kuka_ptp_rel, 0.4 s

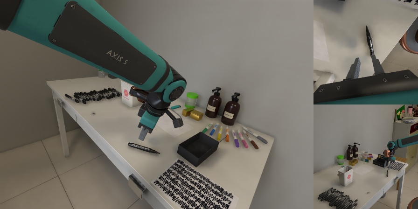R joints 43 -7 124 23 63 -127, 472 -275 70, 26 23 -94, -93 31 -19, 34. Camera 22 -279 387, 91 -6 -40, -1 -99 11

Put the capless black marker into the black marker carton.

PTP_REL {A1 0.10, A2 -0.06, A3 0.22, A4 0.08, A5 -0.04, A6 -0.47}
